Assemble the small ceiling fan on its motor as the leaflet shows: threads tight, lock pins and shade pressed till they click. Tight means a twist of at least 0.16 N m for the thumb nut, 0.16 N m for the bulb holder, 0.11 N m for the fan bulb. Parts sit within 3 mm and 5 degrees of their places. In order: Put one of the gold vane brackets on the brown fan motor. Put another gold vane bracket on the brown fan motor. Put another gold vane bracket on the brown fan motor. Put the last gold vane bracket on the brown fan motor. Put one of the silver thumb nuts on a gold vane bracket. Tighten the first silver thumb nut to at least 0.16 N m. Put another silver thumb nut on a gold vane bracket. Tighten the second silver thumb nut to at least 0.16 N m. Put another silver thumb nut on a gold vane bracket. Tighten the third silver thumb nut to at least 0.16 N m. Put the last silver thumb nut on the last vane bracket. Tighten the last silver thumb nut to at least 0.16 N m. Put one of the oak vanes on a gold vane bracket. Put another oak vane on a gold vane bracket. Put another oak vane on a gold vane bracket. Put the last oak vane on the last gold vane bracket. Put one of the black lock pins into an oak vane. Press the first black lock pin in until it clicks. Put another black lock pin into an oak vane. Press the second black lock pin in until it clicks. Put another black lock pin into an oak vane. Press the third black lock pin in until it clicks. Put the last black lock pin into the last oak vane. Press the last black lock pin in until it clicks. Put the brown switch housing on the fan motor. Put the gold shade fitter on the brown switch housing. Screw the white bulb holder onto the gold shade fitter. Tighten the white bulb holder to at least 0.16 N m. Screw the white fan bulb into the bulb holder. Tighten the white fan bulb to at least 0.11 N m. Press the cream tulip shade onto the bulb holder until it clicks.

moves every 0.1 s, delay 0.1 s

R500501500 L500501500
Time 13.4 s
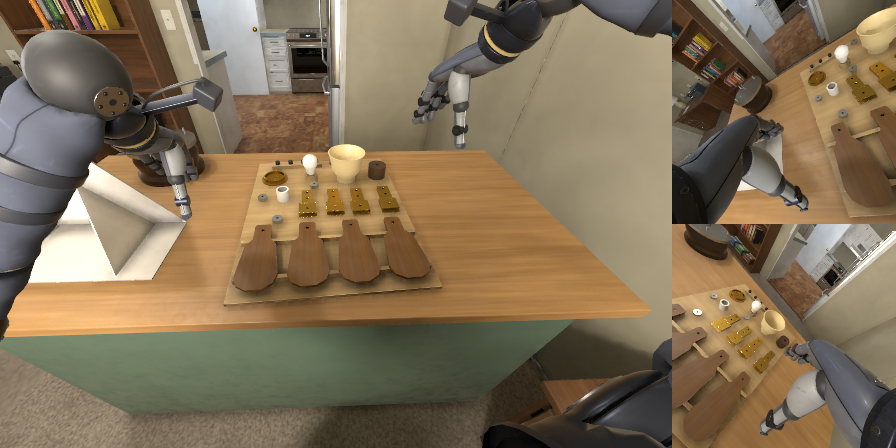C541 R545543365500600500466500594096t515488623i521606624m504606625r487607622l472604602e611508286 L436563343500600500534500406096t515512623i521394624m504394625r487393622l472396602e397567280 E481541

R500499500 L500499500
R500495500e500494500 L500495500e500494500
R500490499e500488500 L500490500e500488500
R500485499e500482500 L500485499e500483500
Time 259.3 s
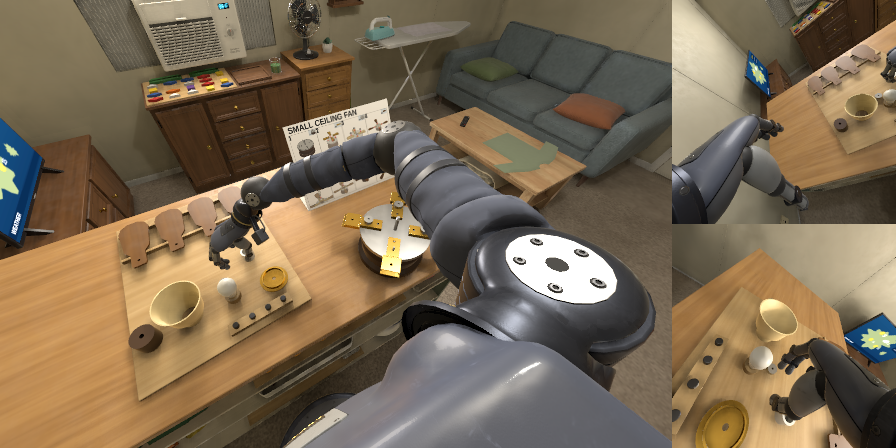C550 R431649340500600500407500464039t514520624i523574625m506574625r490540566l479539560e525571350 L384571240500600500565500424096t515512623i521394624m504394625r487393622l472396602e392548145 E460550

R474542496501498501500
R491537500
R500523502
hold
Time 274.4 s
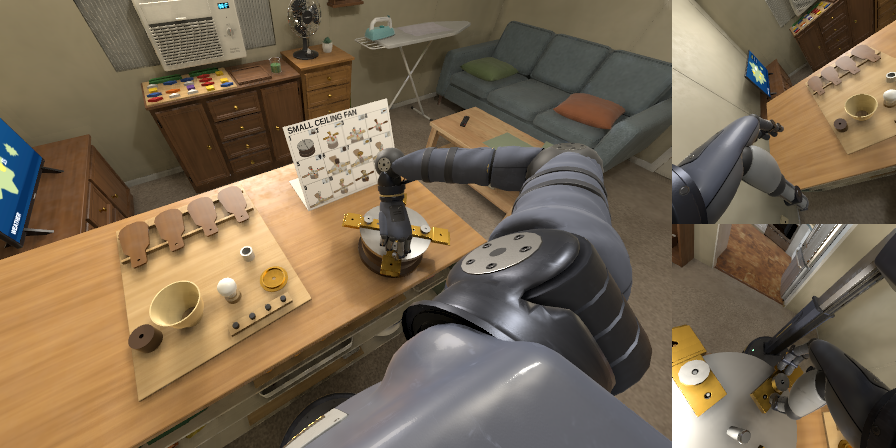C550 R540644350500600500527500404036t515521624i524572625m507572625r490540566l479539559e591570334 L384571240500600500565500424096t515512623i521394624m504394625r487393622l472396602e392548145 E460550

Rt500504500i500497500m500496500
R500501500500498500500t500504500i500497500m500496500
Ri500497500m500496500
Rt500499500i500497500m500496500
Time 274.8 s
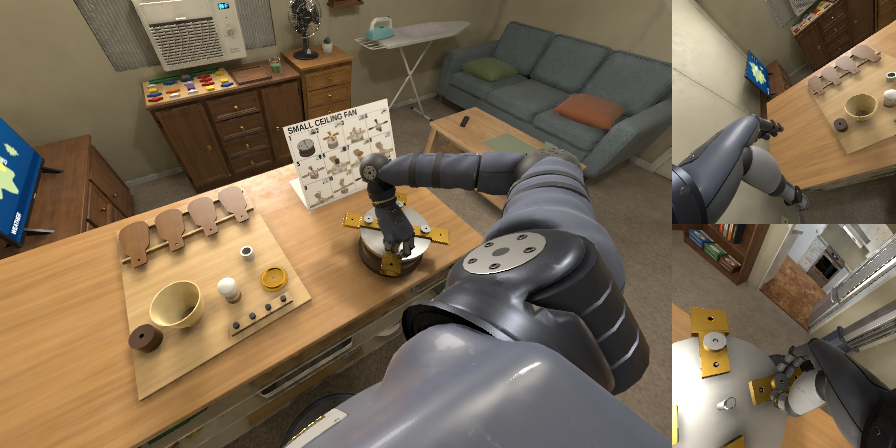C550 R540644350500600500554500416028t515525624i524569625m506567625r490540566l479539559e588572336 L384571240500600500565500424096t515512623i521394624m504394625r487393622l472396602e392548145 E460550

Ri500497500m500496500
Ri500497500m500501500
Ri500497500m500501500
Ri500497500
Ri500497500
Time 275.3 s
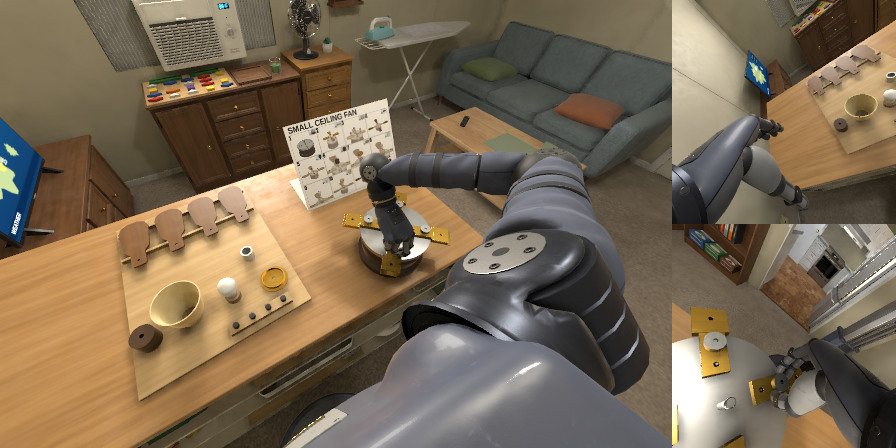C550 R540644350500600500554500416025t515524624i524564625m506565625r490540566l479539559e588572336 L384571240500600500565500424096t515512623i521394624m504394625r487393622l472396602e392548145 E460550

Rt500501500i500501500
Rt500509498i499498499m500496498r500500499l500501499
Rt501516496i499494498m500493497r500500497l501501498
Rt501516496i499493498m500493497l501500497
Rt501512497i499494498m500495498r500500497l501500497
R500501499500504500500m500494498r500500497
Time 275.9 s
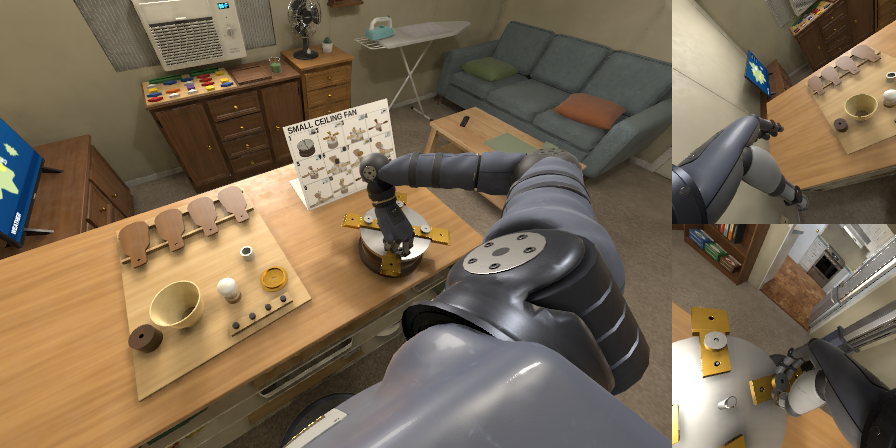C550 R540644350500600500554500416020t515528624i524563625m506563624r490540563l479539557e588573335 L384571240500600500565500424096t515512623i521394624m504394625r487393622l472396602e392548145 E460550

R500501499500523500500t501512497i499494498r500500497l500500498
R500501499500543500500t501513497r500500497l500500498
R500501499500553500500
R500501499500555500500t501514496i499494498m499494498r500501497l500501498
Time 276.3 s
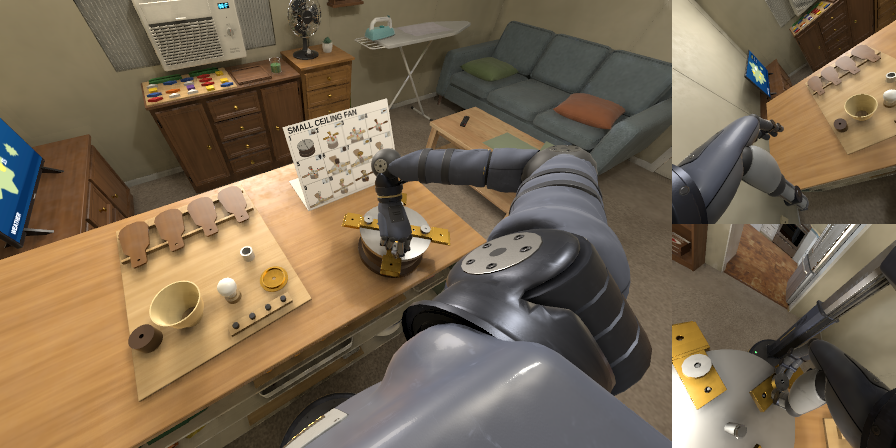C550 R540644350501600500514500401020t515528624i524562624m507563624r490540560l479539554e591570334 L384571240500600500565500424096t515512623i521394624m504394625r487393622l472396602e392548145 E460550

R500501499500555501500t502516495i499493498m499493497l500501498
R499501499500555501500t502518495i499492498m499492497
R499501499500555501500r499501499l500501499
R499501500500555501500t502518495i498492498m500491497
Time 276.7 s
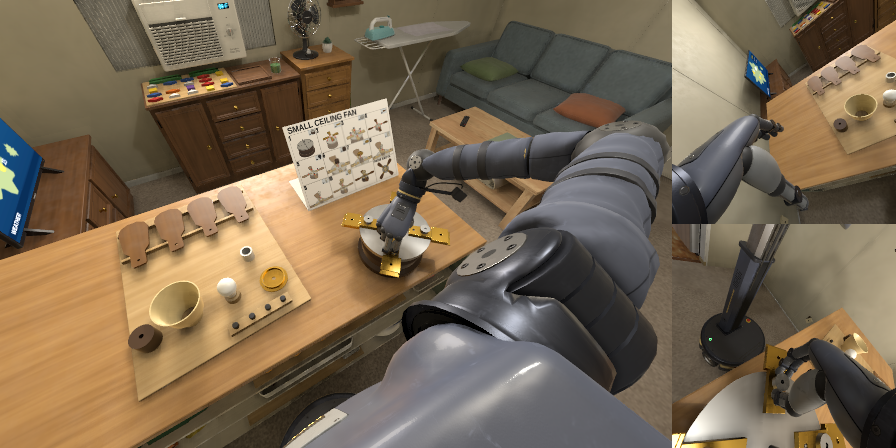C550 R539644350501600500436500423019t515528624i524562624m506563624r491541557l479540552e600557328 L384571240500600500565500424096t515512623i521394624m504394625r487393622l472396602e392548145 E460550

R499501500500554500500e511461483
R499501500501554500500t502515496i498494498m500493498r500502499l500501499
R499501501501555501500t503517495i499493498m499492497
R500501501501555501500t503519494
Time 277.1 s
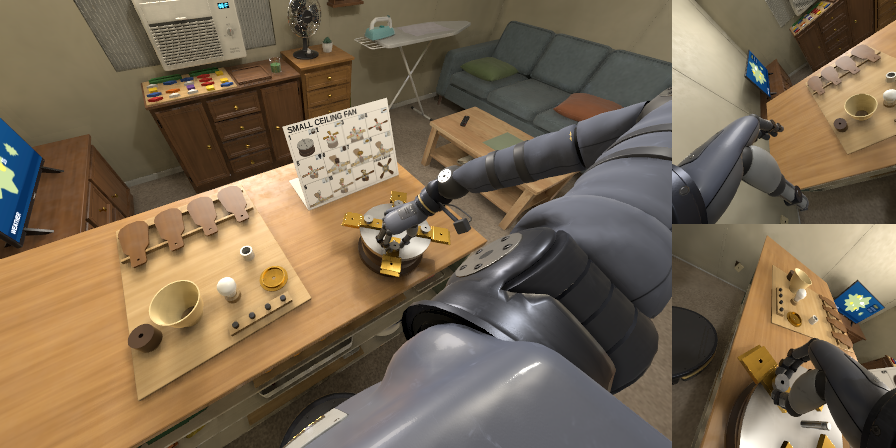C550 R539643350500600499400500495019t514528624i523561625m506563625r490542556l478542551e605540322 L384570240500600500565500424096t515512623i521394624m504394625r487393622l472396602e392548145 E460550

R499501501500555500500
R499501501500554500500
R499501502501554500500e494499509
R499501502501555500500
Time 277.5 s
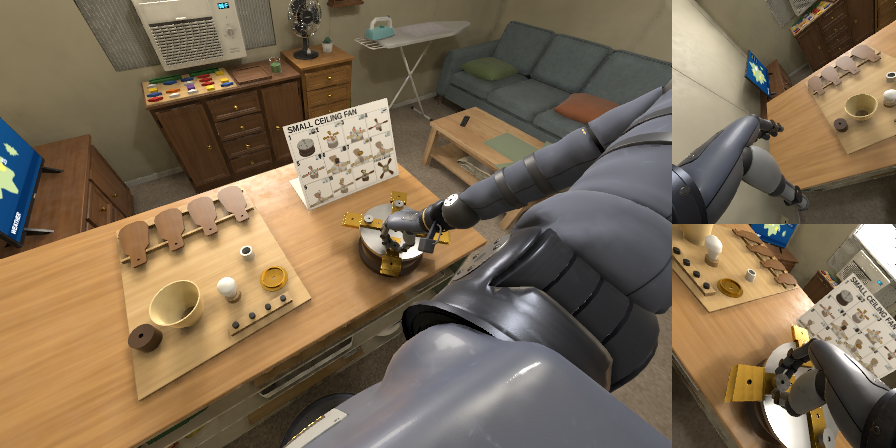C550 R539643350499600499428500570019t515528624i524562625m506563625r490543556l478542551e603532321 L384570241500600500565500424096t515512623i521394624m504394625r487393622l472396602e392548145 E460550

R500501502501555499500
R500501501500554499500
R500501501500554499500
R501501501500554499500
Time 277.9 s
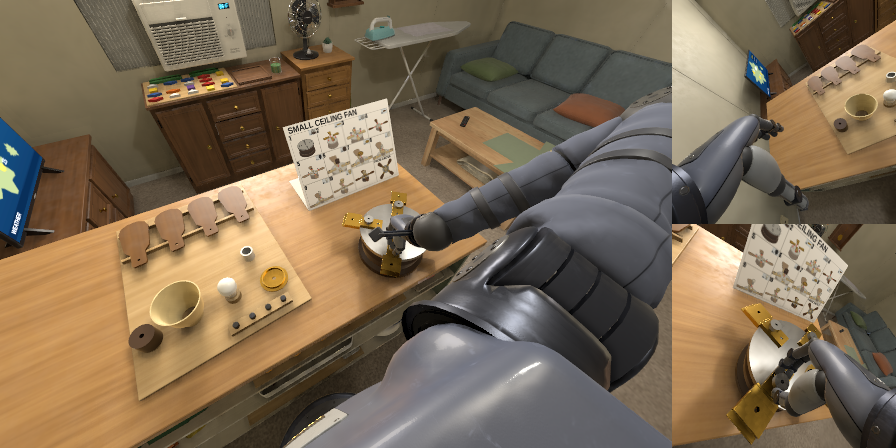C550 R540644350499600500503500600019t516529624i524562625m506563625r490543556l478542551e603543325 L384571240500600500565500424096t515512623i521394624m504394625r487393622l472396602e392548145 E460550

R501501501500555499500
R501501500500551499500t501513497i499494498m500493498
R500501500500531499500t500505499i499498499m500498499
R500501500500511499500t500499500i500501500m500501500
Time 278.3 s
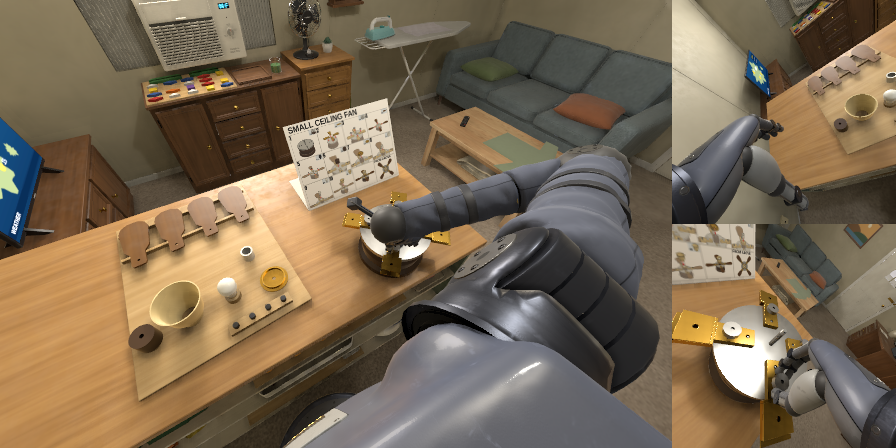C550 R540644350499600500571500571019t516528624i524562625m506563625r490543556l478542551e598567329 L384571240500600500565500424096t515512623i521394624m504394625r487393622l472396602e392548145 E460550

R501501499t500498500i500502500m500502500
Rt500497500i500503500m500503500
Rt500496500i500504500m500504500
Rt500494500i500508500m500506500r500498504l500498504
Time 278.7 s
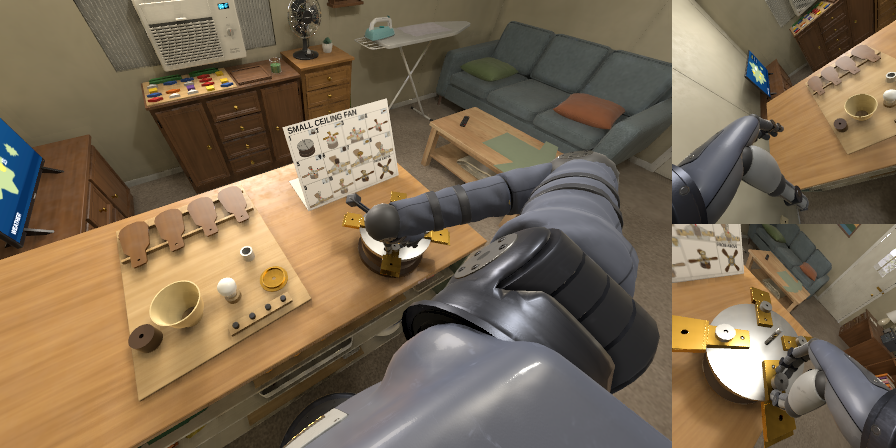C550 R540644350500600500574500568025t515525624i524565625m506566625r490543556l478542551e596570330 L384571240500600500565500424096t515512623i521394624m504394625r487393622l472396602e392548145 E460550

Rt500497500m500505500r500499504l500499503
Rr500498507l501498506
Rl501500503
Rr500499505l500500503
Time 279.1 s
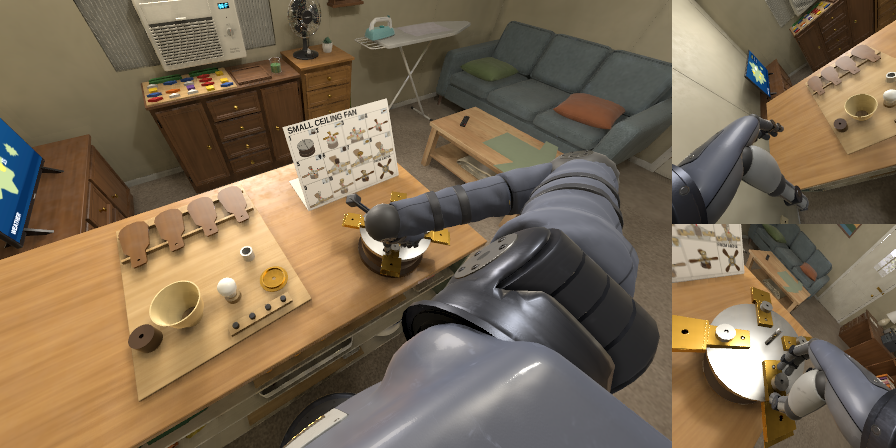C550 R540644350500600500574500568036t515521624i524572625m506572625r490541562l478540556e596570330 L384571240500600500565500424096t515512623i521394624m504394625r487393622l472396602e392548145 E460550

Rr500500502l500500502
Rr500500502
hold
Rl500500501
R500501500500496500500
R500501501500477500500
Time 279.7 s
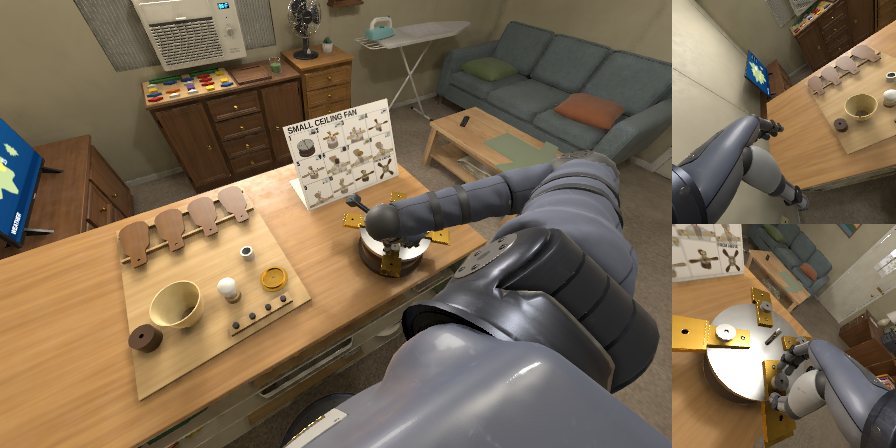C550 R540644350500600500573500568036t515521624i524572625m506572625r490540566l478540558e596570330 L384571240500600500565500424096t515512623i521394624m504394625r487393622l472396602e392548145 E460550

R500501501500457500500l501499501
R500500500500447500500
R500500499500445501500
R499500499500445501500
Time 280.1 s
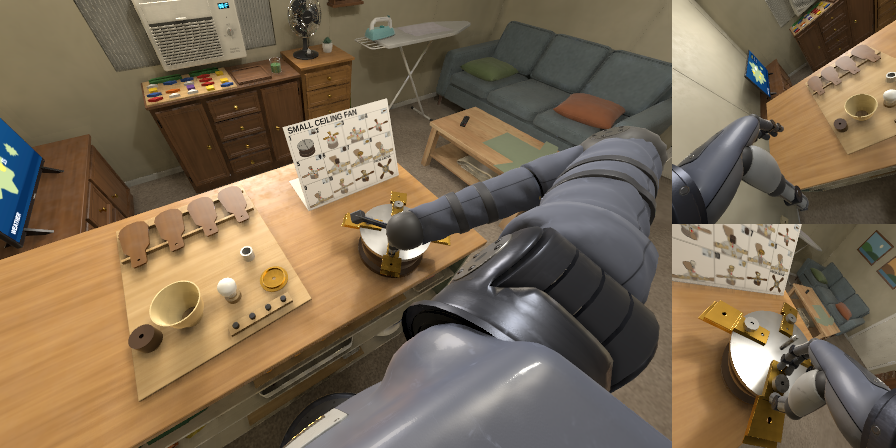C550 R540644351500600500529500596036t515521624i524572625m506572625r490540566l479539560e601555327 L384571240500600500565500424096t515512623i521394624m504394625r487393622l472396602e392548145 E460550

R499500499500444500500
R499500500500444500500
R500501499500444501500
R501501499499445501500
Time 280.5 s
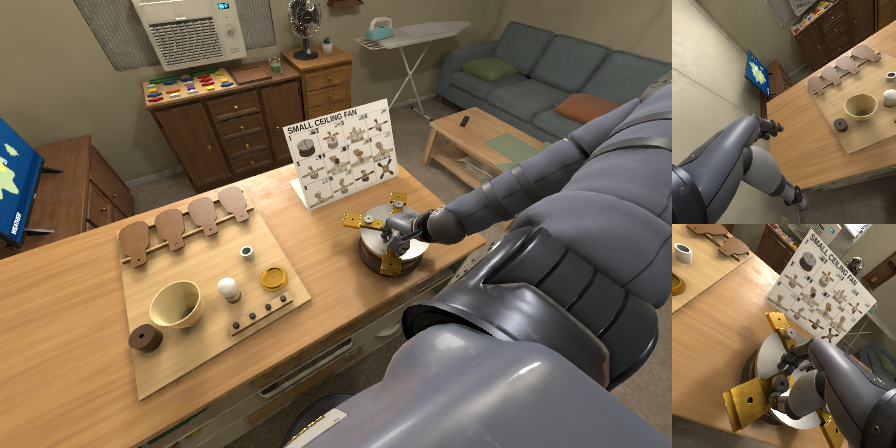C550 R539644351500600500449500586036t515521624i524572625m506572625r490540566l479539560e602534323 L384571240500600500565500424096t515512623i521394624m504394625r487393622l472396602e392548145 E460550

R503501499499445500500
R503502499500445499500
R501502500500445500500
R500501500500444500500
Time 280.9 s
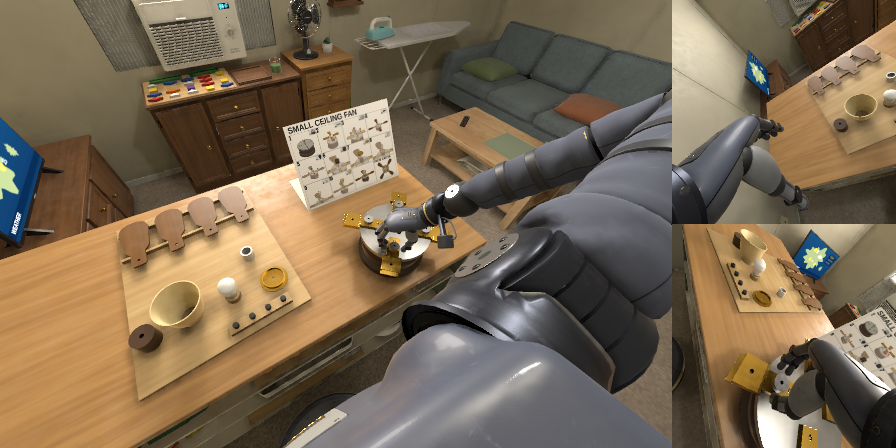C550 R539644350500600500402500521036t515521624i524572625m506572625r490540566l479539560e605535320 L384571241500600500565500424096t515512623i521394624m504394625r487393622l472396602e392548145 E460550

R500501501500444500500
R500501501499445500500
R500501501499445500500
R500501501500445499500
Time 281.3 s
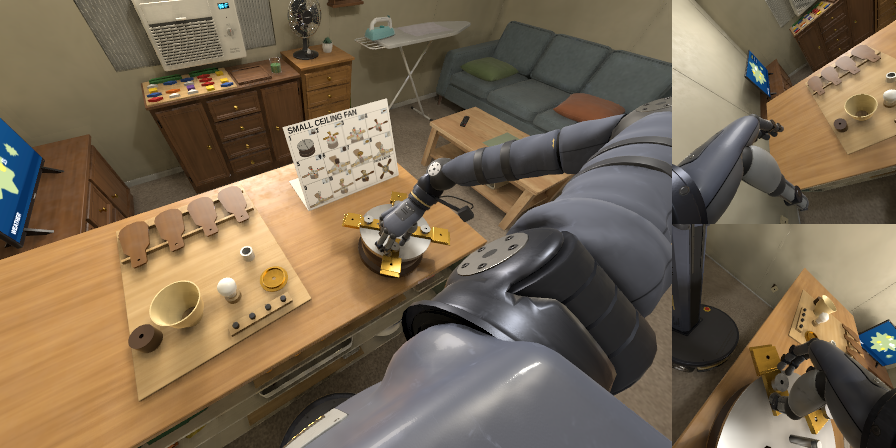C550 R539644350500600500418500442036t515521624i524572625m506572625r490540566l479539560e603548325 L384571240500600500565500424096t515512623i521394624m504394625r487393622l472396602e392548145 E460550

R500501501500445499500
R500501500500445499500
R500501500500445499500
R499501501500445499500
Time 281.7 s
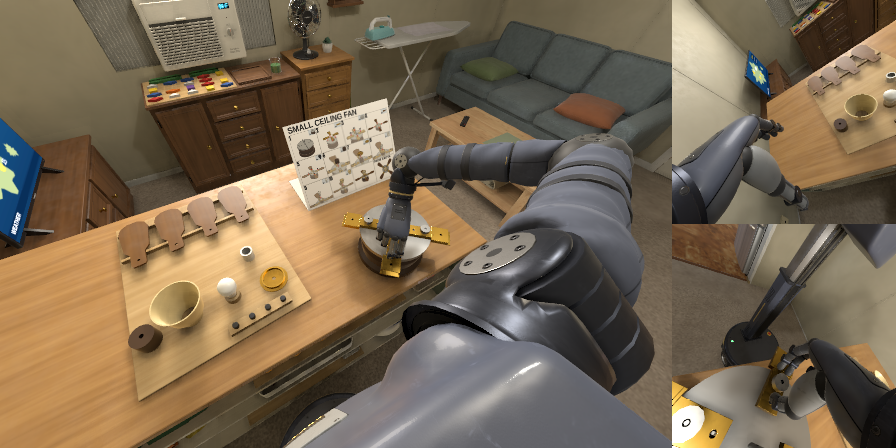C550 R540644350500600500487500401036t515521624i524572625m506572625r490540566l479539560e595565332 L384571240500600500565500424096t515512623i521394624m504394625r487393622l472396602e392548145 E460550

R499501501500449500500t500503500i500497500m501497500
R499501500500468500500t500504500i500496500m501496500
R499501500501488499500i500496500m500496500
R500501500t500503500i500496500m500496500
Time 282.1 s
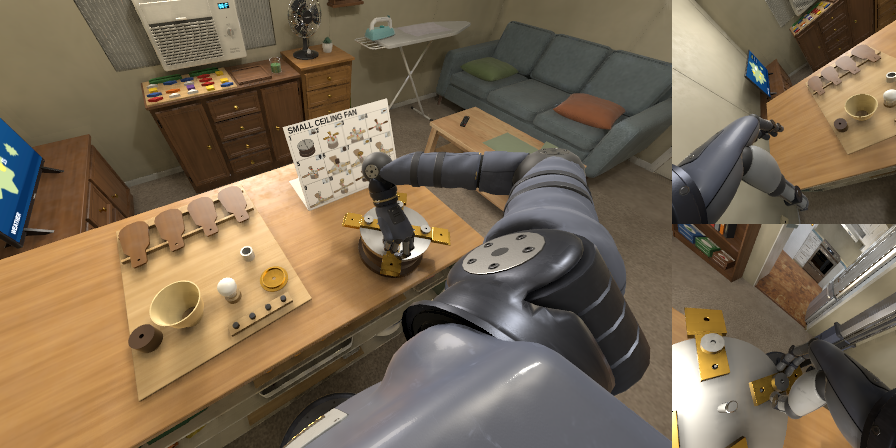C550 R540644350499600500552500415031t515524624i524570625m507569625r490540566l479539560e589572335 L384571240500600500565500424096t515512623i521394624m504394625r487393622l472396602e392548145 E460550

Rt500503500i500496500m500496500
Ri500496500m500496500
Rt499503500i500496500m500498500
Rt499503500i500496500m500501500
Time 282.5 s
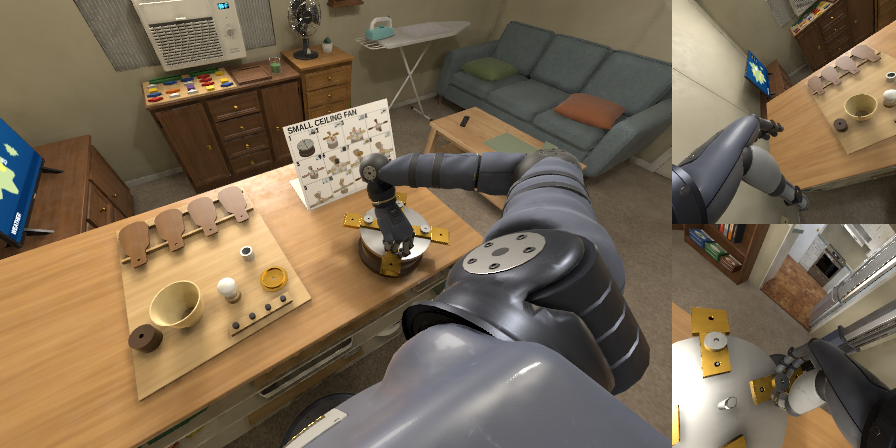C550 R540644350500600501554500416023t516527624i524565625m507565625r490540566l479539560e588573336 L384571240500600500565500424096t515512623i521394624m504394625r487393622l472396602e392548145 E460550

Rt500499500i499496500
Rt500504499i499499499m500497499
Rt501511497i499496498m499493498r500500497l500500498
hold
R499501500500503500500t501512497i499495499r500500497l501500497
R499501499500523500500t501512497i499494499m500493498r500500497l501501497
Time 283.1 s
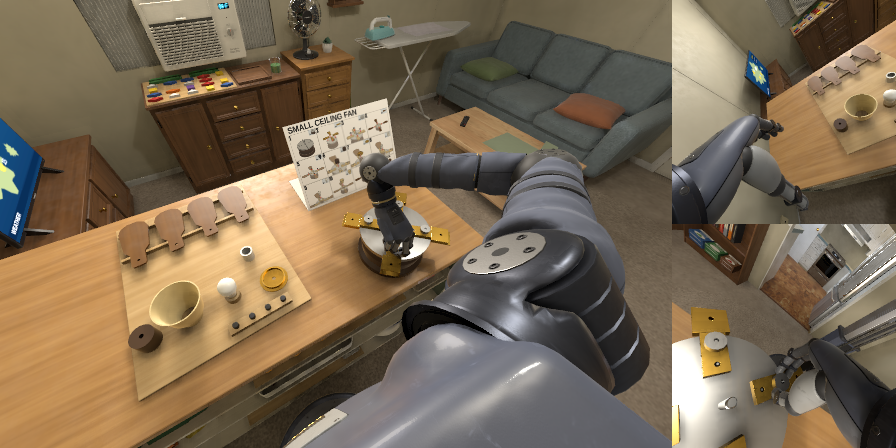C550 R540644350500600501554500416020t515529624i524563625m506565625r490540564l479539558e588573336 L384571240500600500565500424096t515512623i521394624m504394625r487393622l472396602e392548145 E460550

R500501499500544501500t501513497r500500497
R500501499499553501500i499493498r500500497l500500498
R500501500499554500500t500515496m500493497r500500497l500500498
R499501500500554500500t500517495i498492498m500492497l500500498
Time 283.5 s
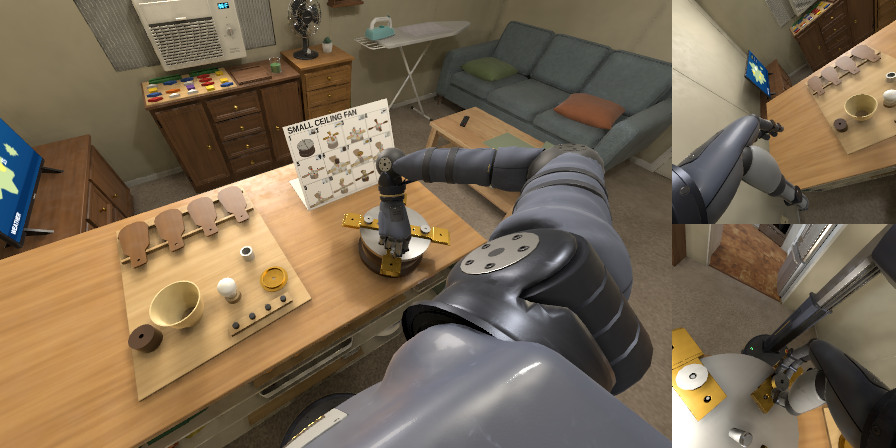C550 R540644350500600500503500400019t516529624i524563625m506564625r490540561l479540555e593568333 L384571240500600500565500424096t515512623i521394624m504394625r487393622l472396602e392548145 E460550

R499501500501555501500t501519494i498492497m500491496r500501497l500501498
R499501499500555501500l500501498
R499501500500555501500
R499501500500555501500e511462483
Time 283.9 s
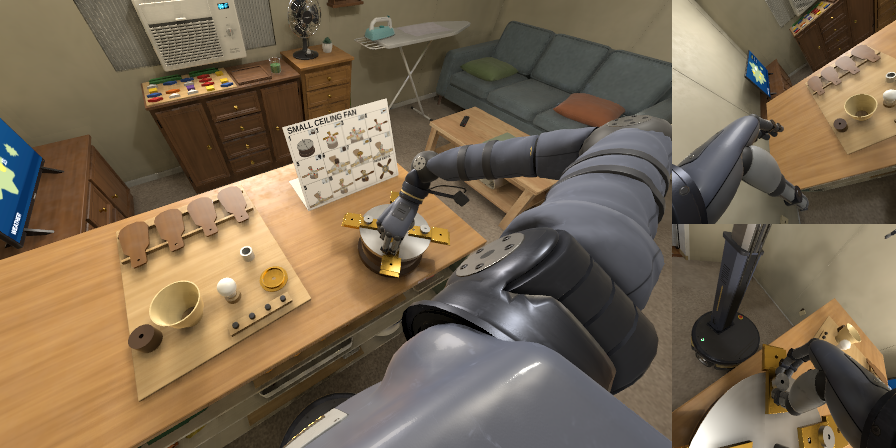C550 R540644350501600500428500430019t515529624i524562625m506564625r490541557l479540552e601552327 L384571240500600500565500424096t515512623i521394624m504394625r487393622l472396602e392548145 E460550

R499501500501554500500r499501499l500501499
R499501501501554500500
R499501501501555501500
R498500501501555501500r500502500
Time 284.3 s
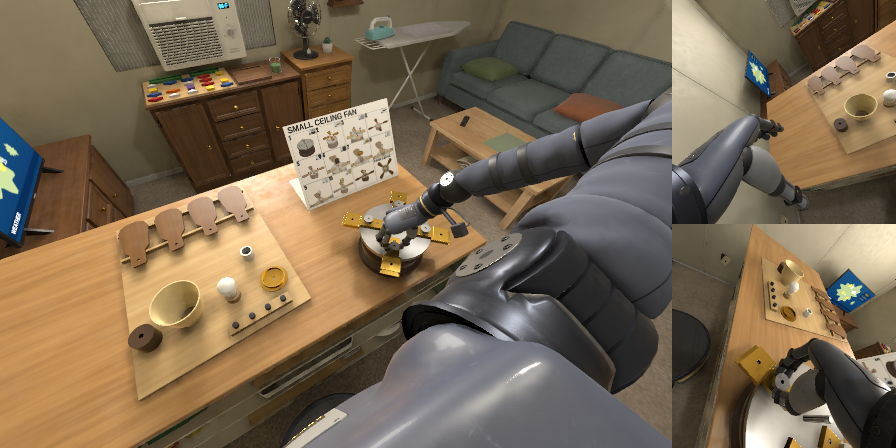C550 R539644350501600499400501505019t515529624i524562625m506564625r490541556l478542551e605537321 L384570240500600500565500424096t515512623i521394624m504394625r487393622l472396602e392548145 E460550

R498500502501555500500
R498500502501554500500
R499500502501554500500
R500501502501555500500
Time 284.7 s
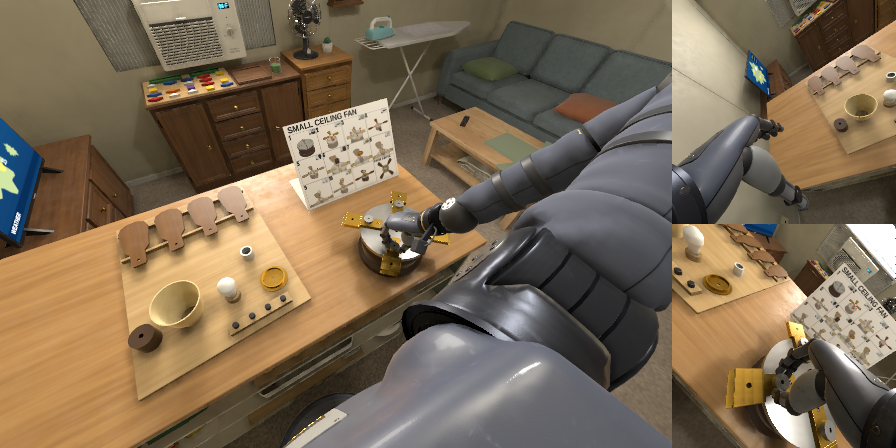C550 R539644350500600499436500577019t514529624i524562625m507564625r490543556l478542551e602532322 L384571240500600500565500424096t515512623i521394624m504394625r487393622l472396602e392548145 E460550

R500501502500554500500
R500501502500554500500
R500501501500555499500
R501501501500555499500
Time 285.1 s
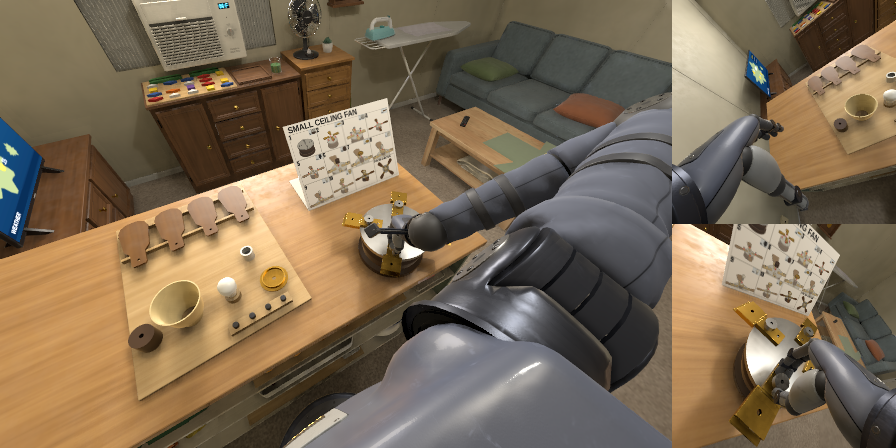C550 R540644350499600500513501599019t515529624i524562625m507564625r490543556l478542551e603549326 L384571241500600500565500424096t515512623i521394624m504394625r487393622l472396602e392548145 E460550

R501501501500550499500t502514496i499494499m499493498
R500500500500531499500t501505499i500498500m500498500
R500500500500511499500t500499500i500501500m500501500
R501501500500502499500t500498500i500502499m501502499
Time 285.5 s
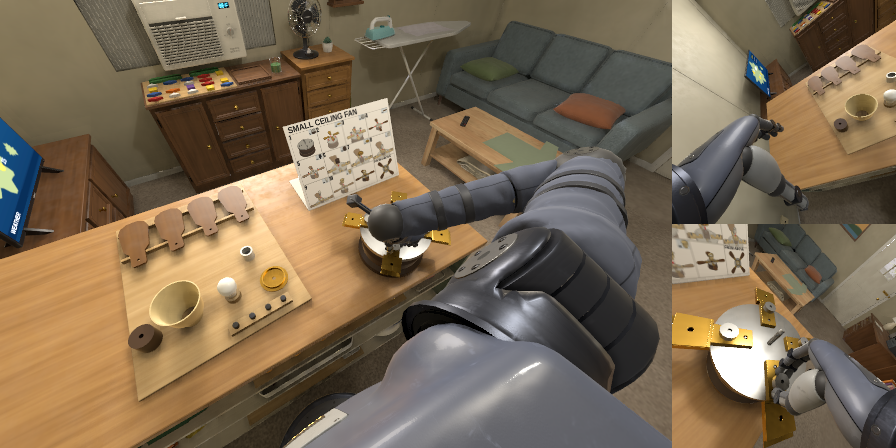C550 R540644350499600500573501569020t515529624i524563625m506565625r490543556l478542551e597568330 L384571240500600500565500424096t515512623i521394624m504394625r487393622l472396602e392548145 E460550

Rt500497500i500503500m500503500
Rt500497500i500504500m500504500
Rt500494500i500507500m500505500r500498503l500498504
Rt500496500i500506500m500504500r500499503l500499503
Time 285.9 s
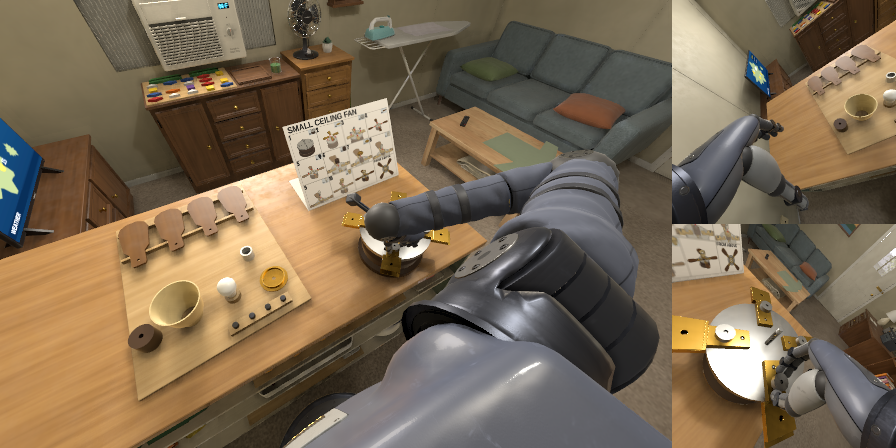C550 R540644350500600500574500567027t515525624i524566625m507568625r490543556l478542551e596569330 L384571240500600500565500424096t515512623i521394624m504394625r487393622l472396602e392548145 E460550

Rr500498506l501498506
Rr500500504l501499504
Rr500500504l500500503
Rr500500502l500500502
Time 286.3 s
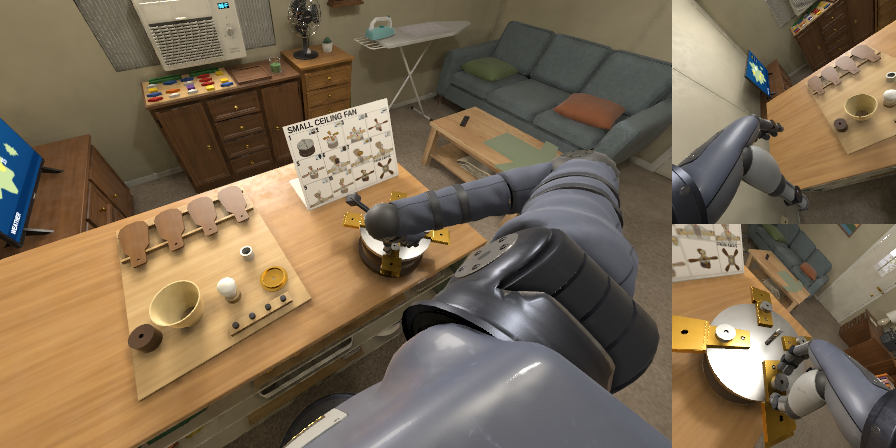C550 R540644350500600500574500568035t515521624i524572625m507572625r490541562l479539557e596569330 L384571240500600500565500424096t515512623i521394624m504394625r487393622l472396602e392548145 E460550

Rr500500502
hold
Rr500499501l501500501
R500501500500496500500r500499501
R500501500500477500500
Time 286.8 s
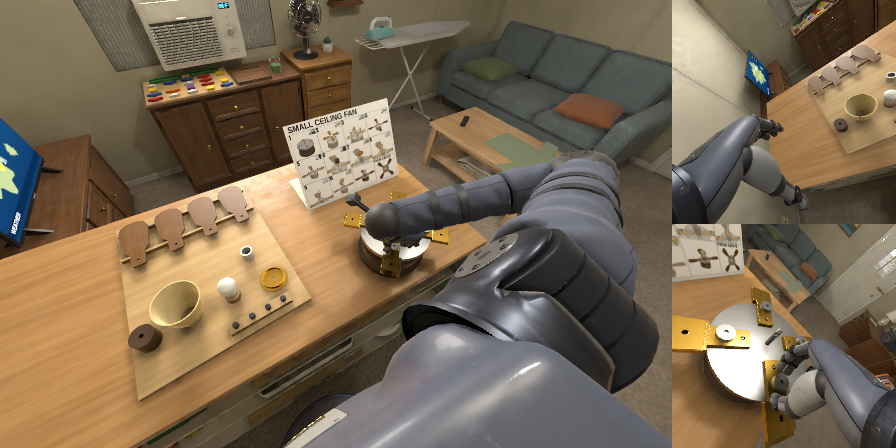C550 R540644350500600500573500568036t515521624i524572625m507572625r490541565l479539559e596569330 L384571240500600500565500424096t515512623i521394624m504394625r487393622l472396602e392548145 E460550

R500501500500457501500r500500501
R500501499500447501500
R500500498500445500500
R500500499501444500500
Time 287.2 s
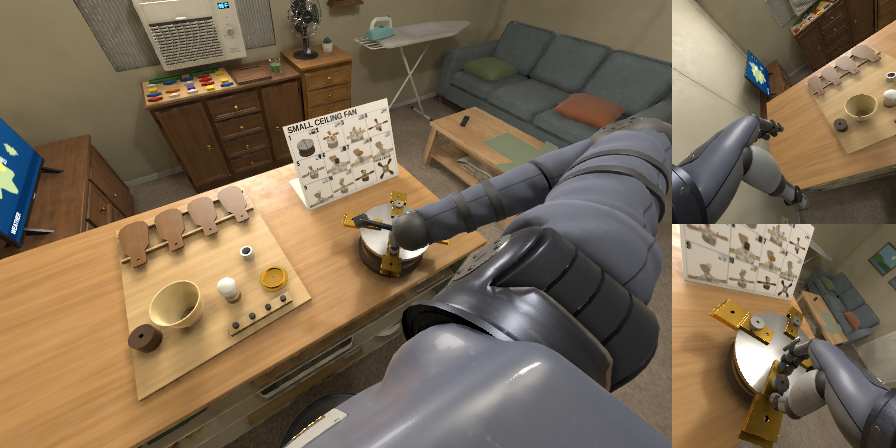C550 R539644351500600500519500598036t515521624i524572625m507572625r490541566l479539559e601555327 L384571240500600500565500424096t515512623i521394624m504394625r487393622l472396602e392548145 E460550

R499501500500444501500
R499501500499444501500
R500501499500445500500
R501501499500445500500
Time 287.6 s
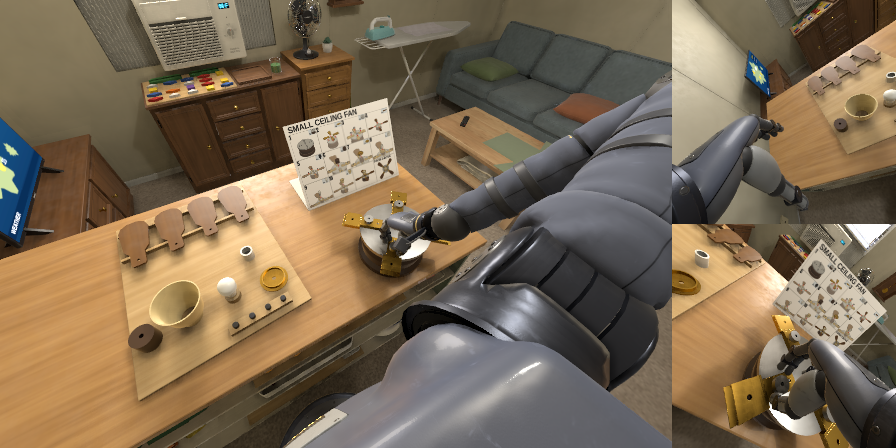C550 R539644351500600500441500581036t515521624i524572625m507572625r490541566l479539559e603534323 L384571240500600500565500424096t515512623i521394624m504394625r487393622l472396602e392548145 E460550

R502501499499444500500
R503501499499444500500
R502502500500445500500
R500502500500445500500
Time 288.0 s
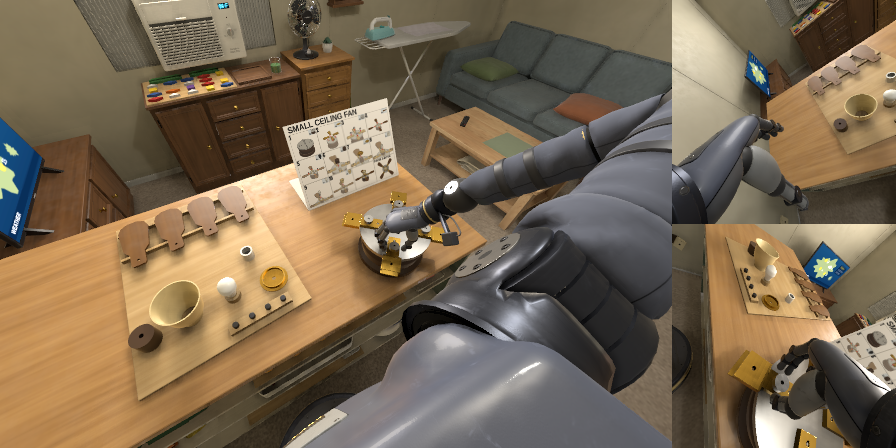C550 R539644350500600500401500511036t515521624i524572625m507572625r490541566l479539559e605535320 L384571241500600500565500424096t515512623i521394624m504394625r487393622l472396602e392548145 E460550

R500501500500445500500
R500501501499445500500
R500501501499445500500
R500501501500444499500
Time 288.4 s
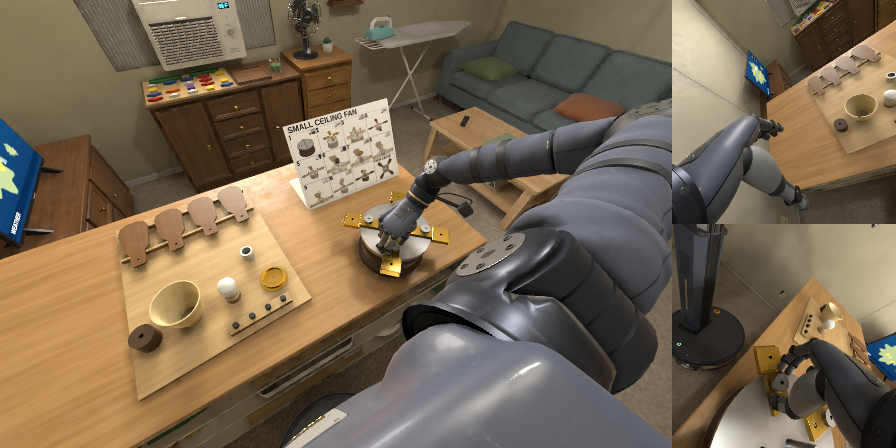C550 R540644350500600500424500435036t515521624i524572625m507572625r490541566l479539559e603548325 L384571240500600500565500424096t515512623i521394624m504394625r487393622l472396602e392548145 E460550

R500501501500444499500e480538517
R500501501500445499500
R499501501500445499500
R500501500500445499500
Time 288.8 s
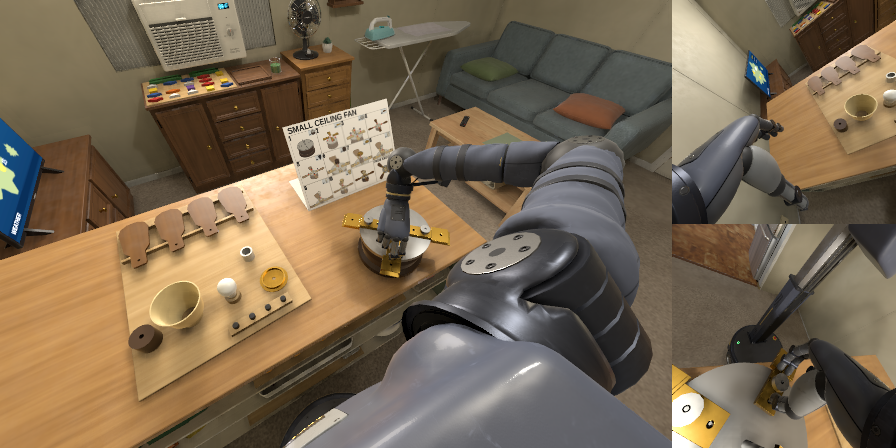C550 R540644350500600500497500400036t515521624i524572625m507572625r490541566l479539559e595564332 L384571240500600500565500424096t515512623i521394624m504394625r487393622l472396602e392547145 E460550

R499501500500448499500t500504500i500497500m500496500
R499501500500467499500t500505500i500496500m500495500
Rm500495500
R500501500500498500500t500504500i500496500m500495500
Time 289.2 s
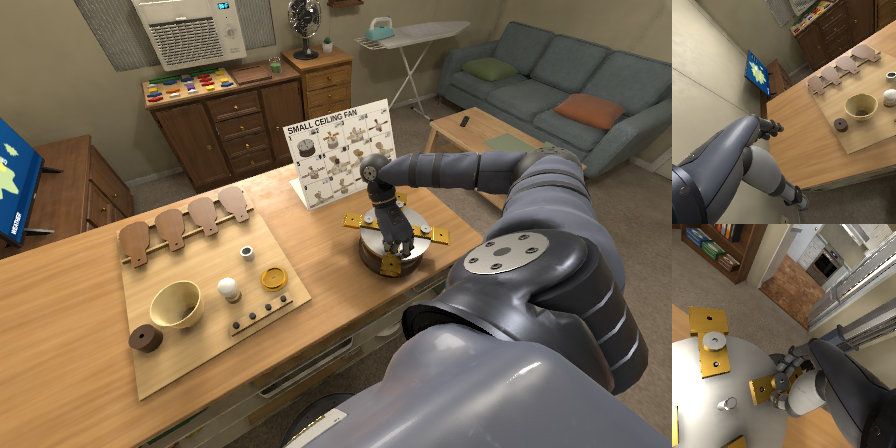C550 R540644350500600500554500416028t515525624i524569625m506568625r490541566l479539559e588572336 L384571240500600500565500424096t515512623i521394624m504394625r487393622l472396602e392548145 E460550

Rt500504500i500496500m500495500
Rt500504500i500496500m500495500
Rt500499500i500496500m499500500
Rt500501499i500501500m500499499
Rt501509498i499498499m500495498r500500499l500500499
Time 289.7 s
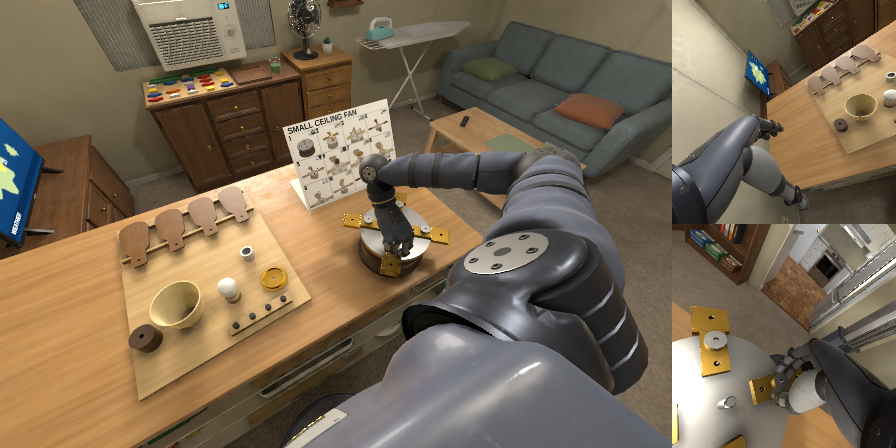C550 R540644350500600500554500416023t515527625i524565625m506565626r490541566l479539559e588572336 L384571240500600500565500424096t515512623i521394624m504394625r487393622l472396602e392548145 E460550

Rt501515496i499495498m500492497r500500497l500500497
R500501500500504500500t501509498i499496499m500495498
R500501500500523500500t501510498i499495499m500495498r500500497l501500497
R501501499500544500500t501512497m500494498r500500497l501501498
R501501499500553500500t502514496i499494498m499493497l501501498
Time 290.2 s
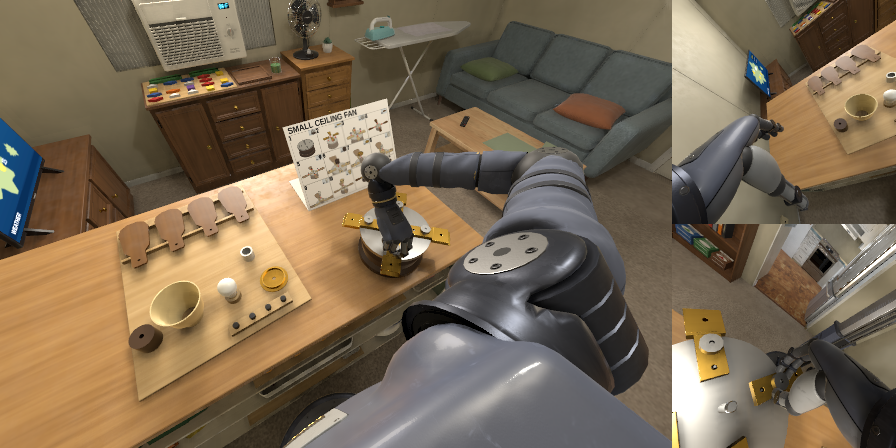C550 R540644350500600500542500409020t515529624i524565625m506563625r490540563l479539556e589571335 L384571240500600500565500424096t515512623i521394624m504394625r487393622l472396602e392548145 E460550

R501501499500555500500t502516495i499493498m499493497r500500497l500500498
R501501499500556501500t503518494i499493498m499492497l500500498
R500501499500556501500t504519494i499492498r500501497l500500498
R500500499500555501500m500492497l500501498
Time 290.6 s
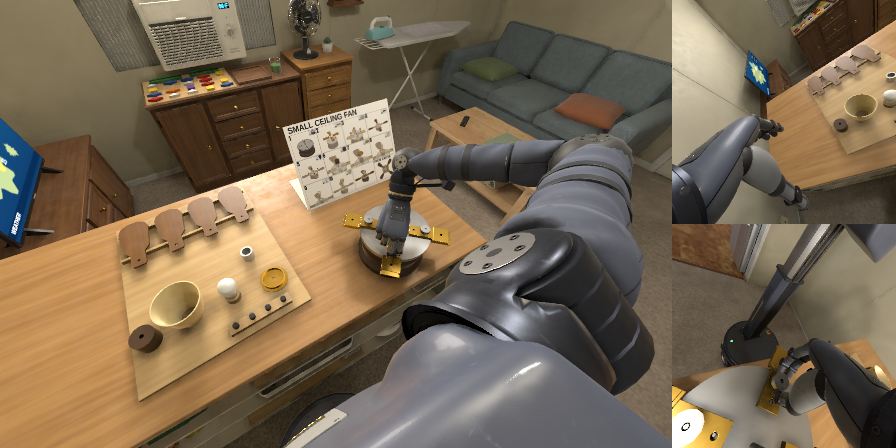C550 R540644350501600500463500407019t513529624i524564625m506562625r490540560l479540554e598561330 L384571240500600500565500424096t515512623i521394624m504394625r487393622l472396602e392547144 E460550

R500500499500555501500r500501498e516460482
R500501499500556500500
R499501499500556501500r499501498l500501499
R499501498500556501500
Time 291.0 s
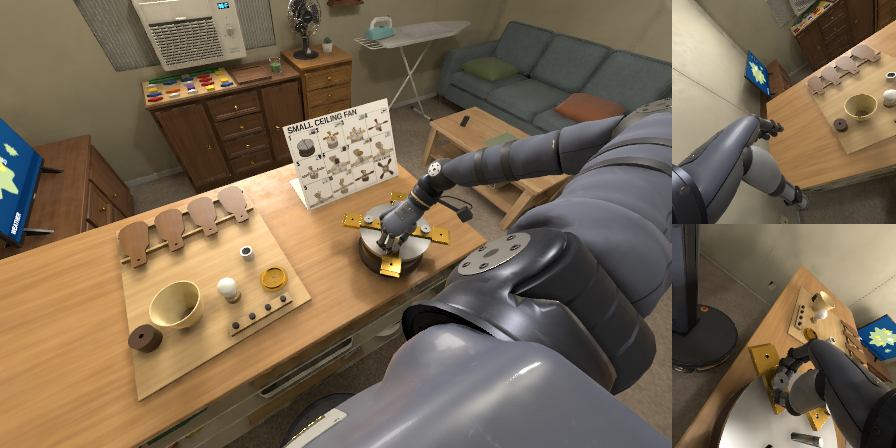C550 R539644350501600500407501464019t514529624i524563625m506562625r490541557l479541552e604545323 L384571240500600500565500424096t515512623i521394624m504394625r487393622l472396602e392548145 E460550

R499501499500556500500
R499500499500556500500
R498500499500556501500
R498500500501555501500
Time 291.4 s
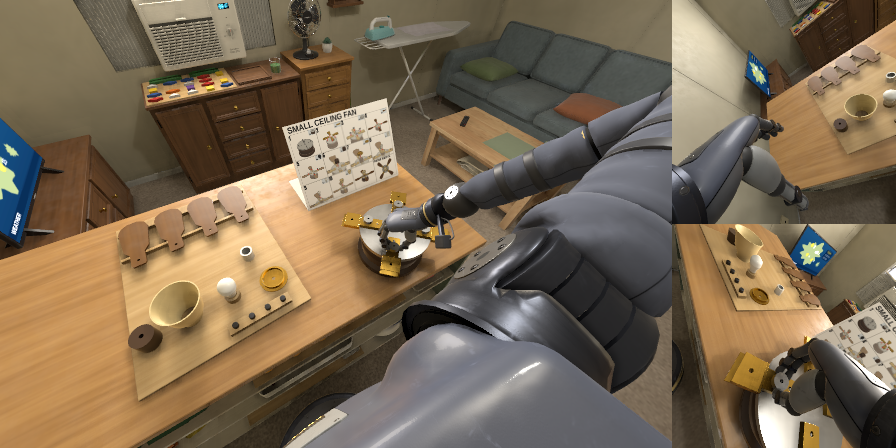C550 R539644350500600499410501544019t514529624i524563625m506562625r490542556l478542551e603533321 L384571240500600500565500424096t515512623i521394624m504394625r487393622l472396602e392548145 E460550

R498500500501555500500
R499501500500556500500
R499501500500555500500
R499501500500555499500
